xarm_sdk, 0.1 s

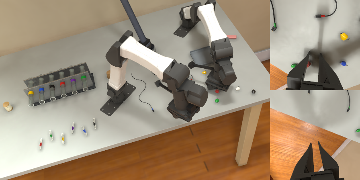R 393 -286 119, 9 -2 -100, 6 100 -1, 20. L 390 -16 12, 0 2 -100, -4 100 2, 31. Camera 829 -808 1126, -50 40 -77, 76 62 -17
right.set_servo_cartesian([393.1, -286.2, 118.7, -179.4, 5.0, 176.5])
right.set_gripper_position(231)
left.set_servo_cartesian([389.5, -16.2, 12.3, 179.1, 0.3, -177.5])
left.set_gripper_position(355)

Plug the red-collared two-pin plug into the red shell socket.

right.set_servo_cartesian([379.1, -249.9, 114.1, -177.9, 10.5, 171.7])
left.set_servo_cartesian([389.9, -16.7, 23.8, 179.3, 0.4, -177.5])
